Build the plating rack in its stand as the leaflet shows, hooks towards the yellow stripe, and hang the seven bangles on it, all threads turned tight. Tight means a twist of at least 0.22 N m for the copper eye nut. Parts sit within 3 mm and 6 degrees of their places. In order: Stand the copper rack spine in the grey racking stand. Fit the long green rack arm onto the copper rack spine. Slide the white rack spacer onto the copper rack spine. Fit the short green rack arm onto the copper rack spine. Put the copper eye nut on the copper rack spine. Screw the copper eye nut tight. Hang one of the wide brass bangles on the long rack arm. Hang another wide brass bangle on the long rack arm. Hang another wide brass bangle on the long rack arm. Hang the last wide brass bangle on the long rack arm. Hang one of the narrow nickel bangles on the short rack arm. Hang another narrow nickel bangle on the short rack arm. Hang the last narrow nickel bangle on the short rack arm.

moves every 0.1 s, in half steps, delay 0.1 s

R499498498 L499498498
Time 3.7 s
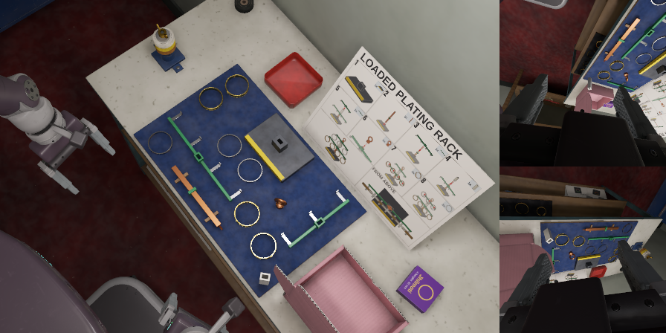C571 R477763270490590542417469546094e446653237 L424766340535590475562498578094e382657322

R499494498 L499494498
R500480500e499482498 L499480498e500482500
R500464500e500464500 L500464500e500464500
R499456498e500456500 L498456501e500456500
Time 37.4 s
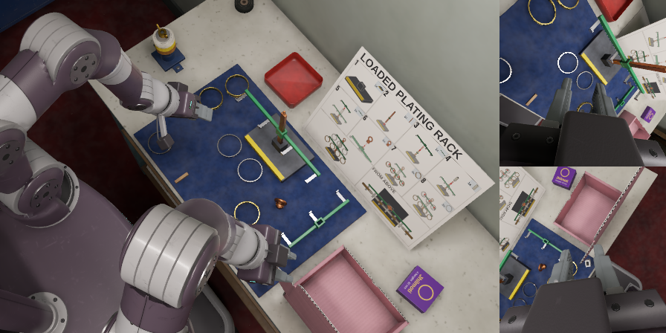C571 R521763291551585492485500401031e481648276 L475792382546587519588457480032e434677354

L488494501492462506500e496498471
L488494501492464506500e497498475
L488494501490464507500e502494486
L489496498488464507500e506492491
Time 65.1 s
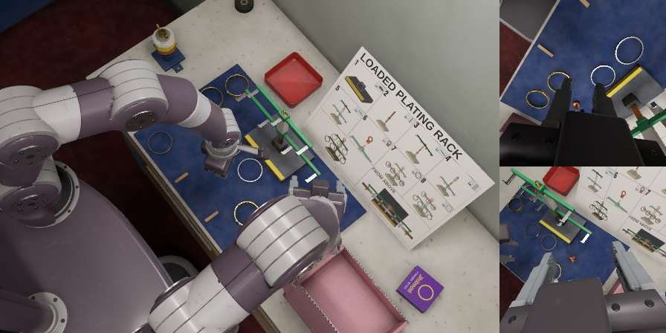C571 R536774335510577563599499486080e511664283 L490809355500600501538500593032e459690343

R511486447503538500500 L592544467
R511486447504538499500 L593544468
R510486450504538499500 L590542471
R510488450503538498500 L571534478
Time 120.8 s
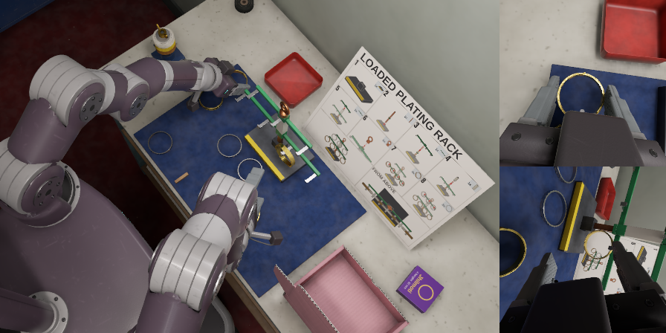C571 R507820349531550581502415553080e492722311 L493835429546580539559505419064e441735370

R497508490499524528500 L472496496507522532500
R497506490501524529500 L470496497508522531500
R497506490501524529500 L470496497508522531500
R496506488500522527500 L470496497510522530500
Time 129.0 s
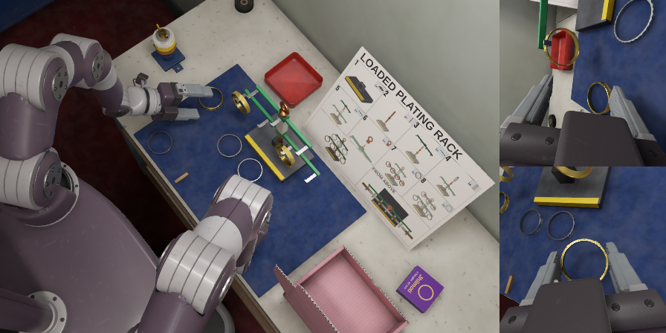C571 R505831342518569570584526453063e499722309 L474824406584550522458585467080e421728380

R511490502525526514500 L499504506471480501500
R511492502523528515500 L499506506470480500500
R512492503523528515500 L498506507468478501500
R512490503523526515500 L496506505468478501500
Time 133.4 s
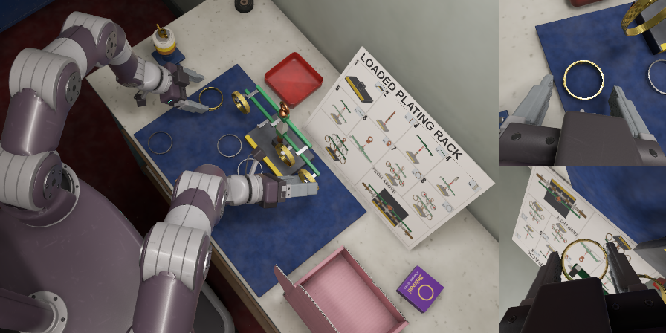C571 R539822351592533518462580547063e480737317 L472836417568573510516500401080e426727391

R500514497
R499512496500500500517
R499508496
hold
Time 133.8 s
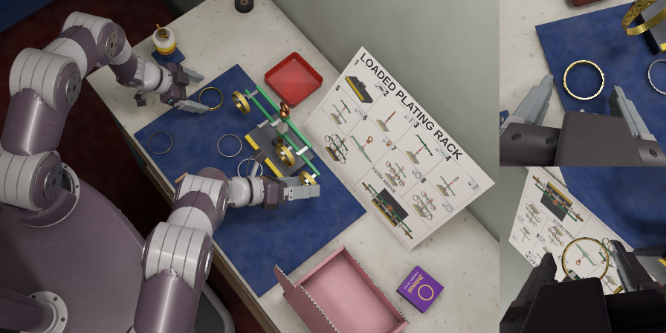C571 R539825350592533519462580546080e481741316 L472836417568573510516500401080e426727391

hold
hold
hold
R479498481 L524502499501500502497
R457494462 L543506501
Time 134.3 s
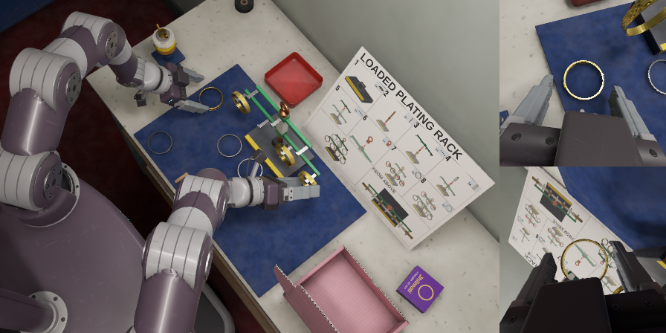C571 R539825350592533519462580547080e481741316 L472836417568573511516500401080e426727391

R451476447492494499500 L534508499
R456458440480488497500 L514512499
R469458451475484496500 L507516500
R485470469475482496500 L507516500
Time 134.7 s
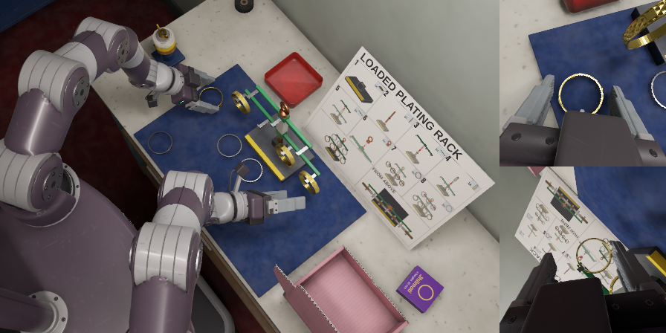C571 R529819340591534522459584536080e475733316 L479839418567573510515500401077e431730390

R497484485482490496500 L506510498
hold
hold
R499498498500500500500 L499498498500500500475
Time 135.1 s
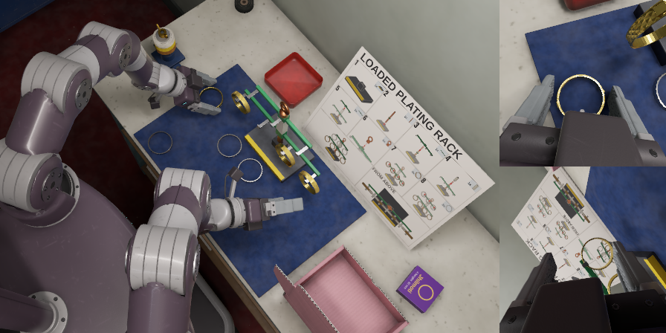C571 R528817337590535524459588525080e474728316 L480841418567573511515500401077e432733390

hold
hold
R500498497
hold
hold
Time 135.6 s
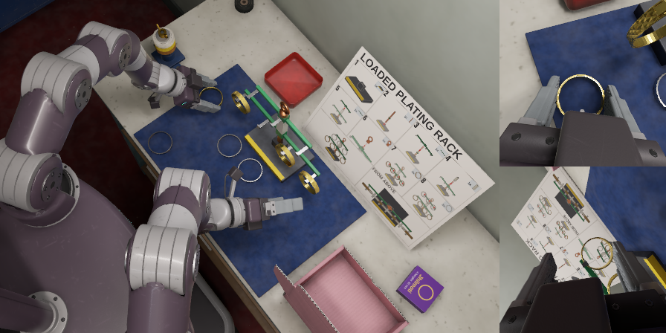C571 R528817337590535524459588525080e474728316 L480841418567573510515500401063e432733390

R498494494487490499500 L501472494503502500500
R497492492475482496500 L500448490507506500500
R497492492470480497500 L501450482517512500500
R498494494470480497500 L503466473524518499500
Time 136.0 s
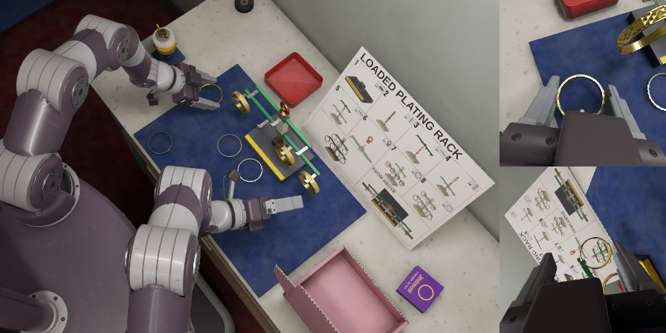C571 R527816337589537528459590511080e475726315 L480835417567573512513504401063e432728390

R498496497470478497500 L506478471529524499500
R498498497470478497500 L505488469529524499500
R498498497470480497500 L505492469529522499500
R498496497469480495500 L505490469529522499500
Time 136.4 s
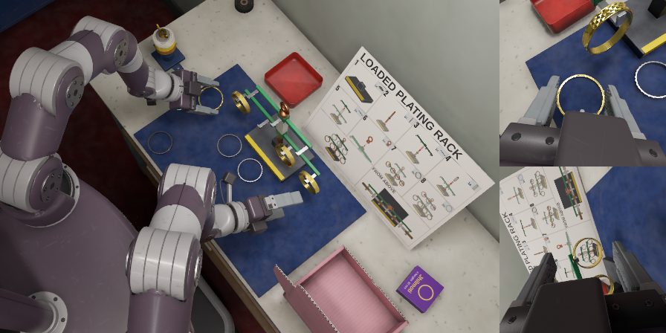C571 R527815337585542532461591483080e476722315 L480831411570570516497525403063e432724386

R498498497469478495500 L505490469529524499500
R498498497470478497500 L505490469529524499500
R499498496470480497500 L505490469529522499500
R499498496470480497500 L505490469529522499500
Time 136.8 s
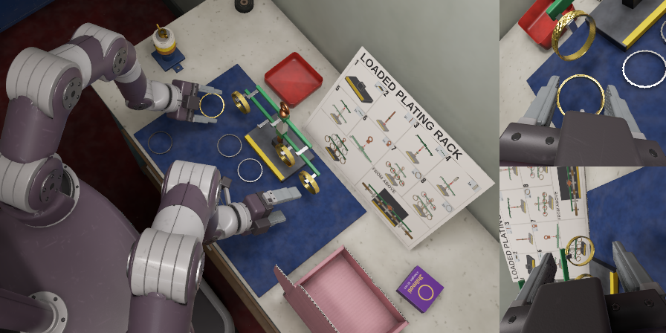C571 R526815336581548535468585457080e479719315 L481829405574565518481546413063e432724382

R498498497472480496500 L503492468529522499500
R498498497472480496500 L505492469529522499500
R498498497470480497500 L505492469529522499500
R499498496470480497500 L507490470529524499500
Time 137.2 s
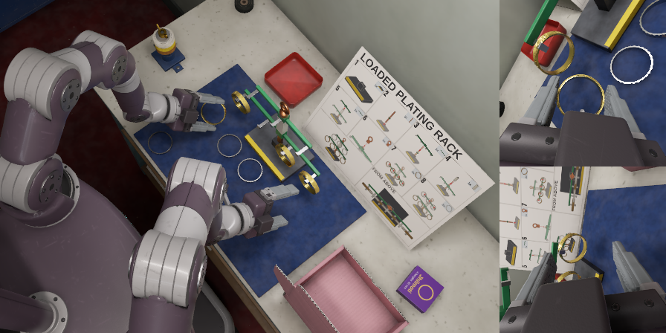C571 R526815336577554536479573435080e481716315 L482828399577560520469563429063e432724379

R498498494470480497500 L507490470529524499500
R498498494470478497500 L510490470529522499500
R498498497470478497500 L513490473530522497500
R498496494470480497500 L514490475530522497500
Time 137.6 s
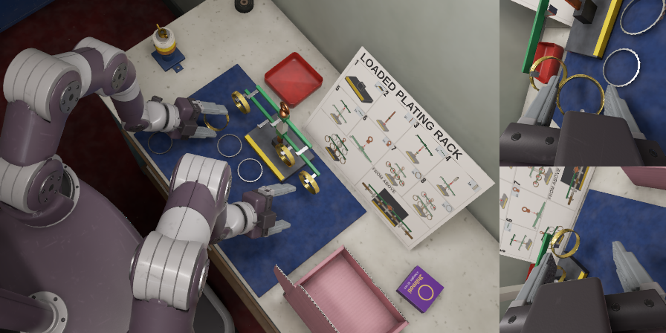C571 R525815335572560535492557418080e483712315 L484826393581556519459577451063e433725376

R498496494470480497500 L517490475529522499500
R498498494470480497500 L519490476529522499500
R498498494470480497500 L523490478529522499500
R499498496470480497500 L523490478529522499500
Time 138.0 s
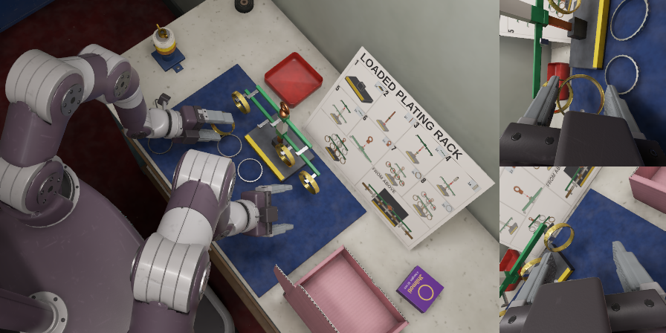C571 R525815335569566531507537407080e484708315 L488825389585551517454585476063e434726373

R498498494470480497500 L523490478529522499500
R498498494470480497500 L525490479529524499500
R498498494470480497500 L522490479529524499500
R498498494470480497500 L522490479529522499500
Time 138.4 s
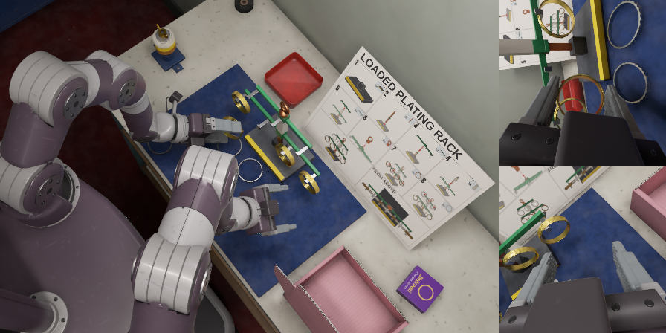C571 R525815334566571526522515404080e485705316 L493823384588546513453588504063e437727370

R498500494478484497500 L523490478529522499500
R499502496486490498500 L525488479532522499500
L525490479532522499500
L528492484527522500500
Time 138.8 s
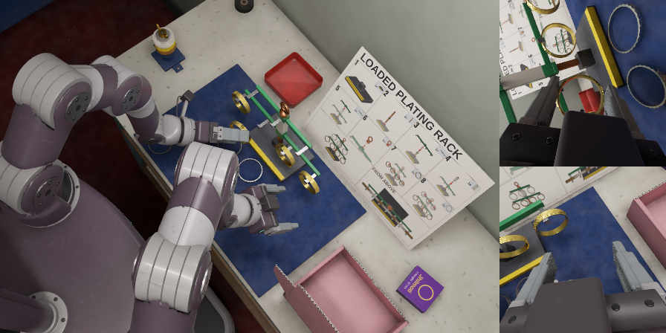C571 R524815334565573522532500405080e486703317 L498821380590543508456584531063e439728367

R499498496500500500500 L540492500522518499500
L547492517516512498500
R499500498 L541494522
L529498519
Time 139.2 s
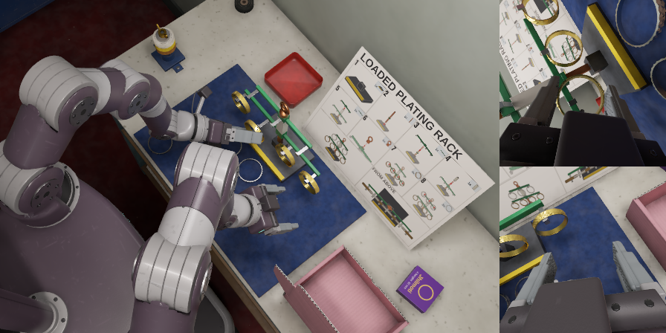C571 R524815333565573522532500405080e486703317 L507820382591541504462579548063e443729366

L514498509
L502496503501500502500
hold
hold
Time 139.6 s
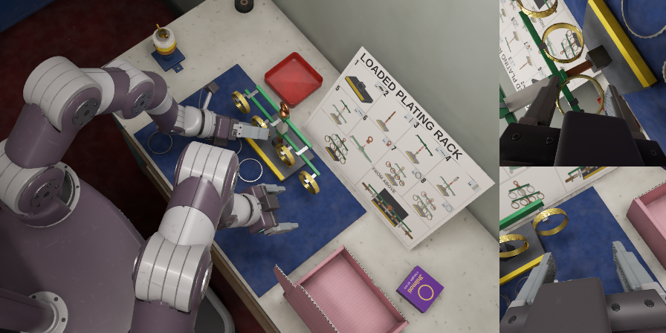C571 R524815334565573522532500405080e485704317 L510820384591542504461579548063e444730367

R500498497
L500498497
hold
R500498497
hold
R500498497
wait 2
L504502502500500497500
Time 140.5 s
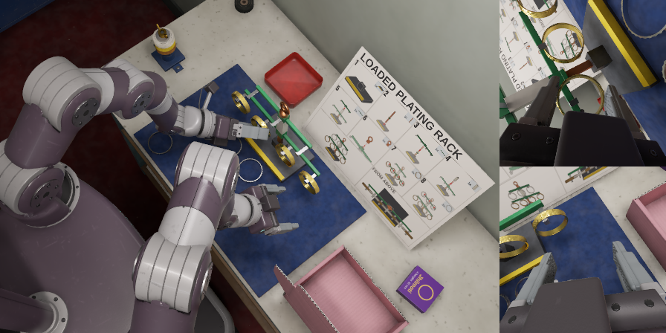C571 R525815334565573522532500405080e486703317 L510820384591542504461579548063e444729367

L506506508
L505510506499500498500
L501514502
L499516498
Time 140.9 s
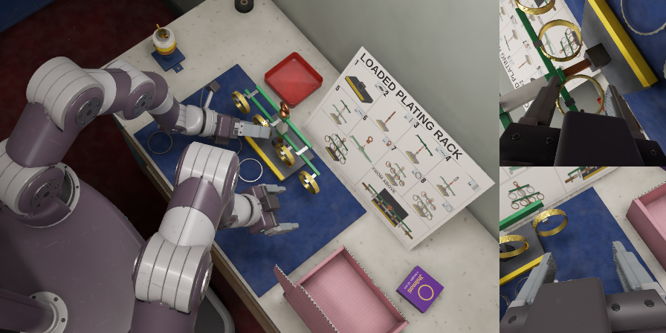C571 R525815334565573522532500405080e486703317 L511822385591541504463580548063e444732367

L499514496502498499516
hold
L499502496500500500500
hold
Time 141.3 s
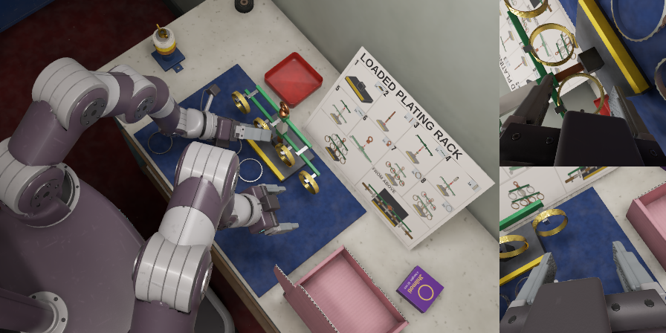C571 R525815334565573522532500405080e486703317 L511825385591540504463580548079e444735367

L499498498
hold
hold
L479498481
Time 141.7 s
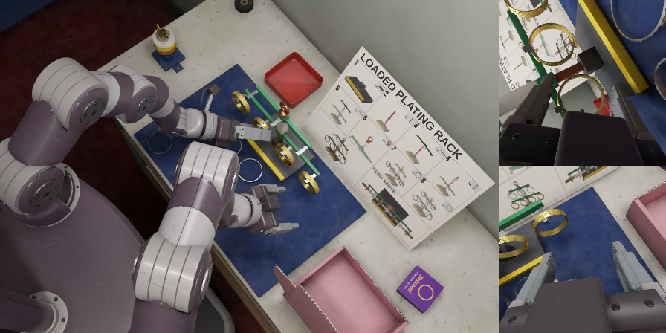C571 R525815334565573522532500405080e486703317 L511825385591540504463580547079e444736367

L458498466498498501500e479490488
L442500466488490504500
R499498498500500500500 L438504476479484505500
L443508487473480507500
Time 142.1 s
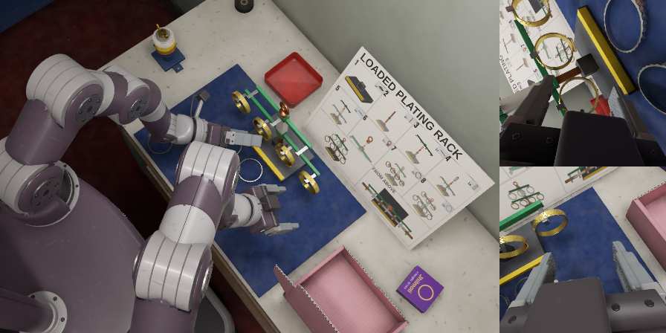C571 R525815333565573522532500405080e486703317 L503825381591542505460581544079e441733366

L457506499472478509500
L462504503472478509500
L464504505473478507500
L462506503473478507500
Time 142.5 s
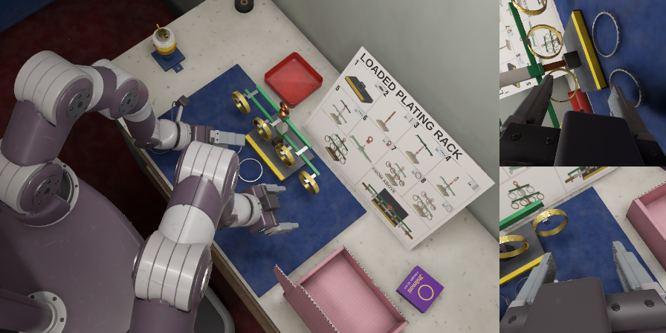C571 R525815334565573522532500405080e486703317 L493826380587549510450584519079e437730367

L461506504473476510500
L461504504473478510500
L464504505472478509500
L464504505472478509500
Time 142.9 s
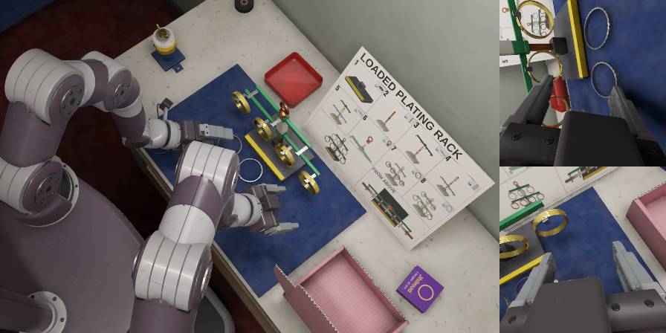C571 R525815334565573522532500405080e486703317 L484828381581557513443582493079e434726369

L462506503473478510500
L462506503474478509500
L462504503474478509500
L462504503472478509500
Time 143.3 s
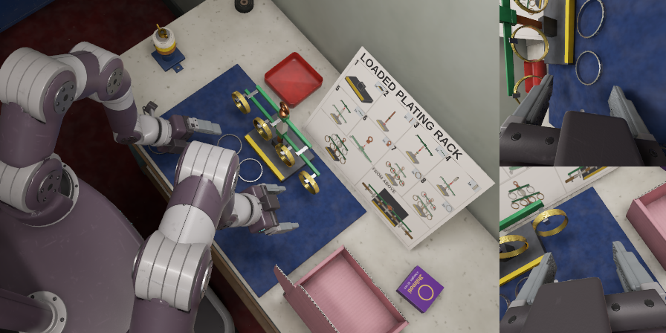C571 R525815334565573522532500405080e486703317 L476829382575565514442574467079e431723372

L462504503472478509500
L462506503473478510500
L461506501473478510500
L461504501473478510500
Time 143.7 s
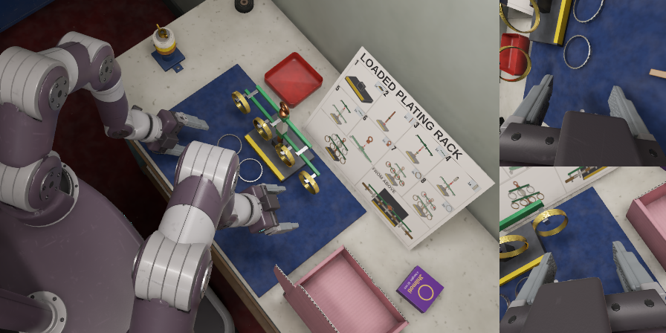C571 R525815334565573522532500405080e486703317 L468831383568572511445561443079e427720376

L461504501474478509500
L461504501473478507500
L461504501472478509500
L461504501473478510500
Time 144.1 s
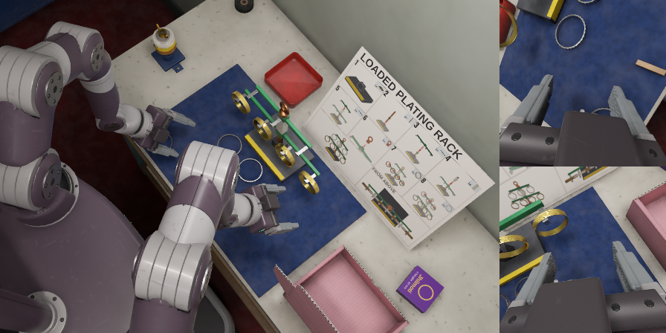C571 R525815334565573522532500405080e486703317 L460832384562578506453544423079e423717380

L461504501473478510500
L463504500473478510500
L463504500473478510500
L462504498473478507500
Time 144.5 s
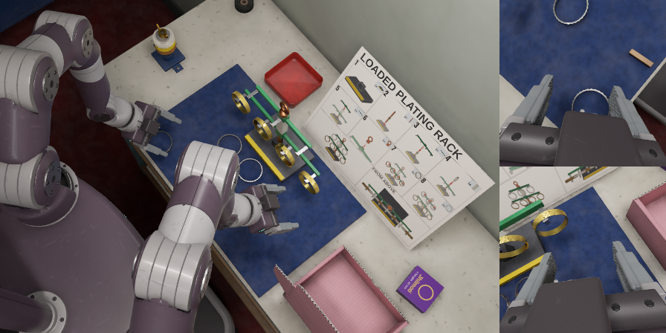C571 R525815334565573522532500405080e486703317 L452833385556583499465523409079e418716385

L463504500474478509500
L471504501480482507500
L482504499486490505500
L490502497492496503500
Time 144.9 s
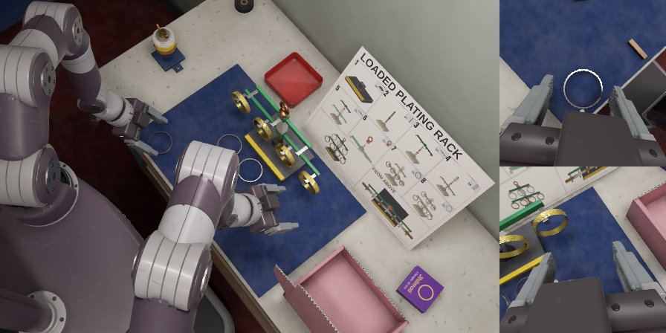C571 R525815334565573522532500405080e486703317 L444834386552585492479504402079e413716390

L498500497498498501500
hold
hold
L512502496500502500497
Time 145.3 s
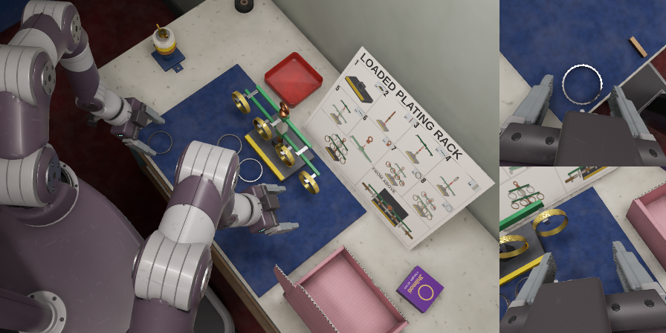C571 R525815334565573522532500405080e486703317 L443835385551586490481500402079e413716390

L521508492499502498500
L518512491
L509516496
L505520496
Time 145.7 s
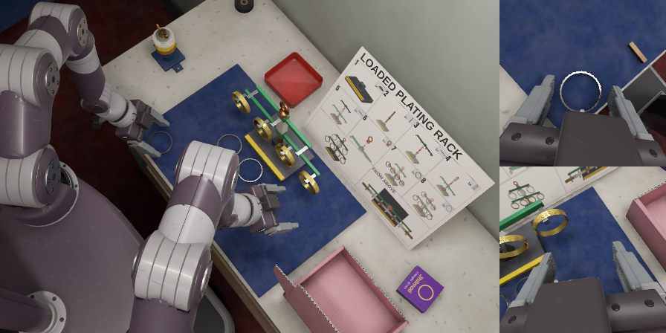C571 R525815334565573522532500405080e486703317 L446837385551585489480499402076e416718390

L505520496
L503512498
hold
L500498497
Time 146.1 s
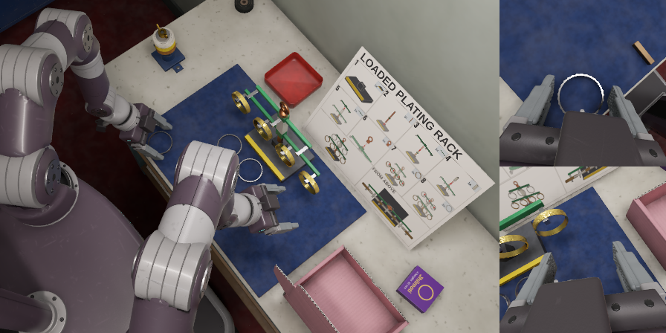C571 R525815334565573522532500405080e486703317 L447841384551585489480499402076e417722390

L500498497500500500475
hold
hold
hold
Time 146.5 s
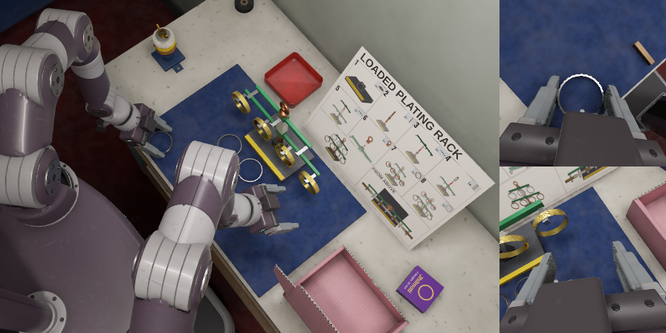C571 R525815334565573522532500405080e486703317 L447841384551585489480499402064e417723390

hold
hold
L503470498503502500500
L509444496507504500500
L521442492518510497500
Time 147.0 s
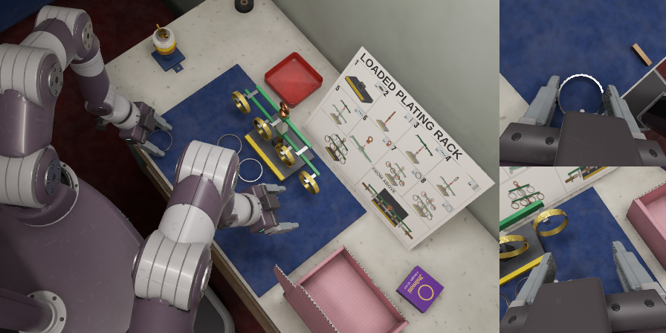C571 R525815334565573522532500405080e486703317 L448837385551585490479501402064e417720390

L534454489527518493500
L542466486531522492500
L542472486531522492500
L542476489531520492500
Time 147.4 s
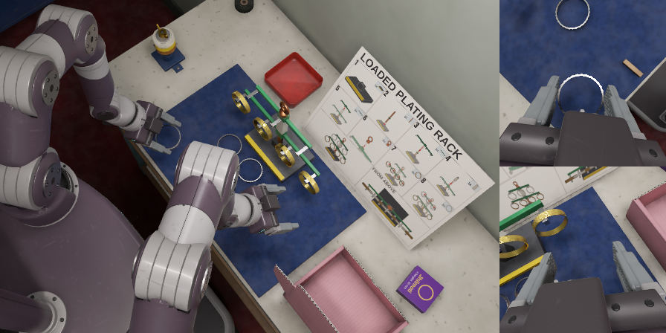C571 R525815334565573522532500405080e486703317 L455829383554584500467521408064e422711384

L542476489531520492500
L542474489531520492500
L542474489531520492500
L542474486531520492500
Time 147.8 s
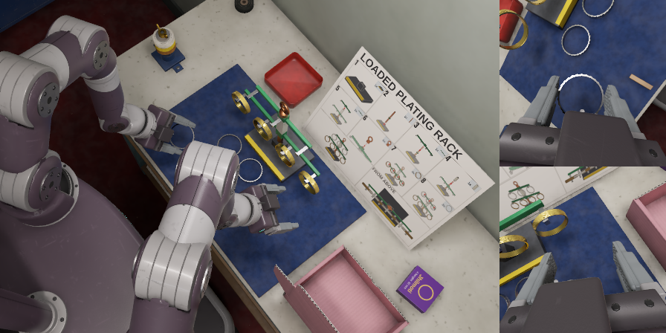C571 R525815334565573522532500405080e486703317 L464824381559580511456543421064e428708376

L542474486531522492500
L542474486532522493500
L542474486531520492500
L542474486531520492500e525502477
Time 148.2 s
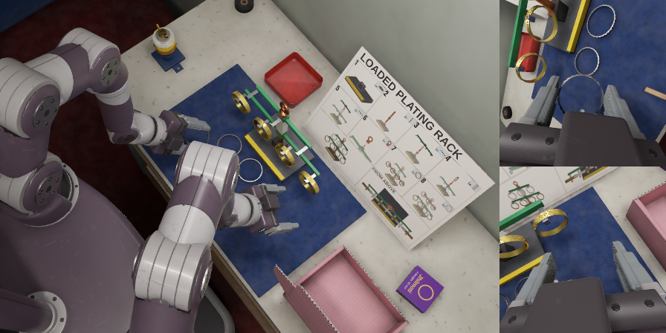C571 R525815334565573522532500405080e486703317 L473819379565573520448562442064e434707368

L542474486533520491500e526504481
Re499500498 L542474486533520491500e531506487
L542474486531520492500e529504486
L542474486532520493500e523504481
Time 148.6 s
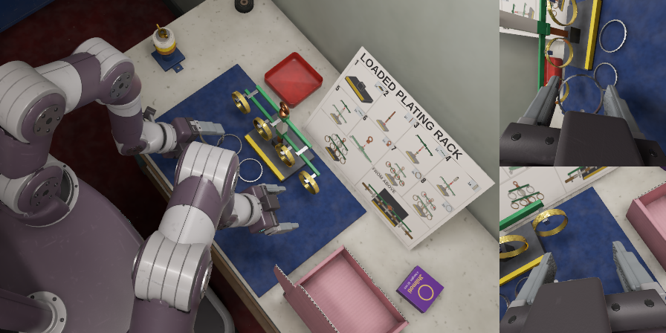C571 R525815334565573522532500405080e486703317 L482813376573563526445577467064e439708364

L541474485532522493500e518506477
L541472485531522492500e520506483
L541472485531520492500e524506489
L541474485531520492500e526508491
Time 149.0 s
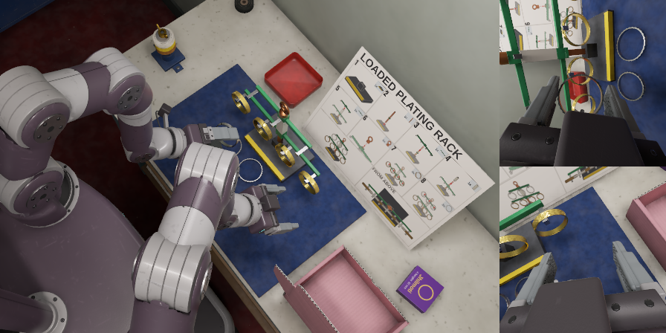C571 R525815334565573522532500405080e486703317 L491808374580553528446584495064e444708359

L543474484531520492500
L542474486531520492500
L541474485532522493500
L541472485532522493500
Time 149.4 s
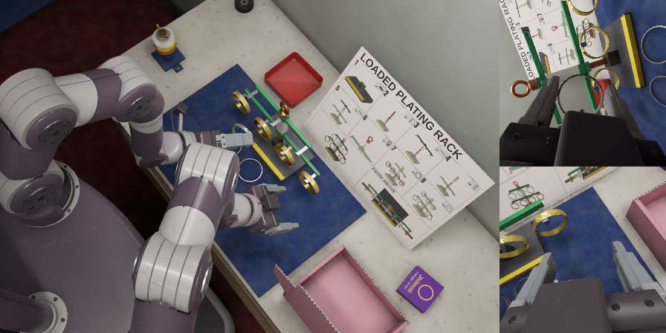C571 R525815334565573522532500405080e486703317 L500803371587542526452585523064e449709356

L543474488531520492500
L552478504524516492500
L557484517516512495500
L547492523509506498500
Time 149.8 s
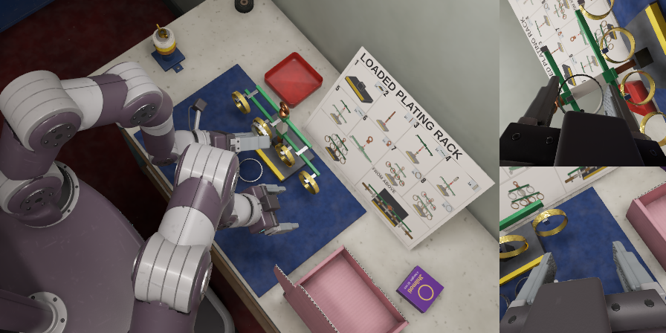C571 R525815334565573522532500405080e486703317 L511798371592532522461580545064e451711354

L531494522
L514496512
hold
hold
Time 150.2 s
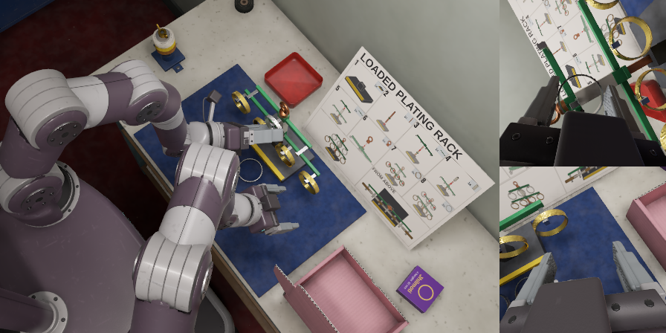C571 R525815334565573522532500405080e486703317 L517798375593532521462579548064e453711356

hold
L504502505
L507508510
L506514508502498499500
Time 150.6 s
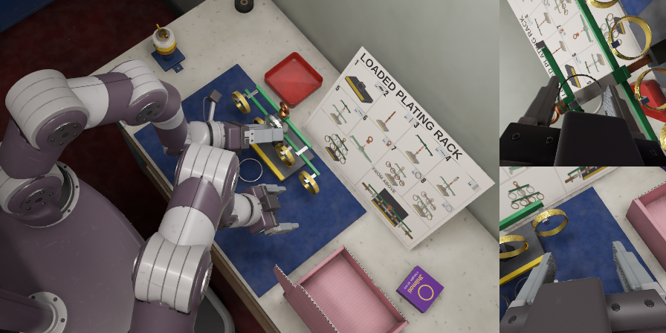C571 R525815334565573522532500405080e486703317 L517798375593532521462579548064e453712356

L501518502
L499516498
L498514497500500500516
hold
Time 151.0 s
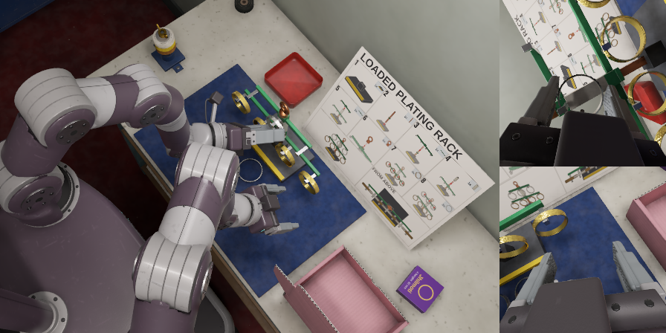C571 R525815334565573522532500405080e486703317 L518802376593531522462579548069e454716357

hold
hold
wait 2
L479500481
R497500500 L453500470498498501500
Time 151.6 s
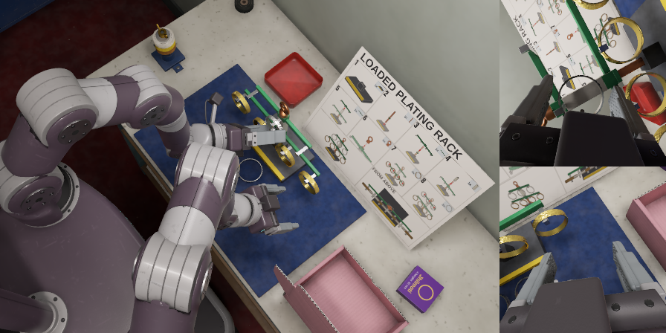C571 R525815334565573522532500405080e486703317 L518803376592531522462579548080e454717357

R483508515500496503500 L426506487488492501500
R469520535498494504500 L411512518478486501500
R454532556498492504500 L408518548472482503500
R443540567498488507500 L414518566468480504500
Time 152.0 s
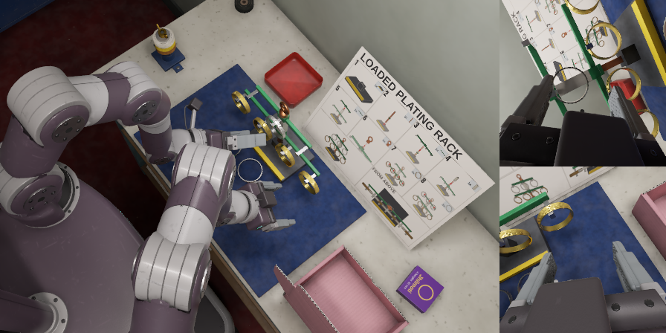C571 R522817337563574523534500406080e483705318 L504804375591534524459582539080e448716359

R439542572498488507500 L423518564468478504500
R439542572499488508500 L433516557468478504500
R439542570499486508500 L443514544468478504500
R443540567499486508500 L456510535468478504500
